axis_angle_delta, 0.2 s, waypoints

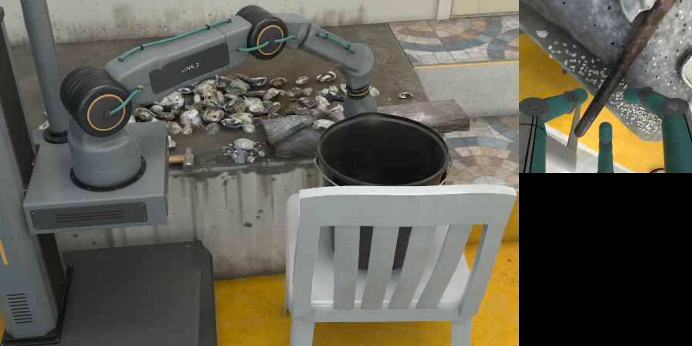R 702 320 473, 17 9 -98, 91 37 19, 50, tips 0 -33 147, 29 17 146, -28 17 146. Camera 294 -1275 1526, 6 81 -58, 100 -9 -2

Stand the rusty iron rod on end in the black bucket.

position: -0.1 0.1 -1.1; rotation: 0.52 -0.84 -0.13 0.1; thumb: 0.0 -0.1 0.0; index: 0.1 0.0 0.0; middle: 0.0 0.0 0.0
